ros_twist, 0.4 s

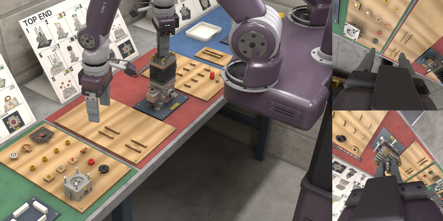R 443 -2 1067, 0 0 -100, -78 63 0, 20. L 422 318 1034, 0 0 -100, 34 -94 0, 68. Base. Camera -291 1036 1771, 46 -66 -59, -82 -58 2

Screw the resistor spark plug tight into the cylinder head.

right_twist: {linear: {x: 0.000, y: 0.000, z: 0.000}, angular: {x: 0.00, y: 0.00, z: -0.01}}
right_gripper: {position: 0.035}
left_twist: {linear: {x: 0.000, y: 0.000, z: 0.000}, angular: {x: 0.00, y: 0.00, z: 0.00}}
left_gripper: {position: 0.068}
cmd_vel: {linear: {x: 0.000, y: 0.000}, angular: {z: 0.000}}
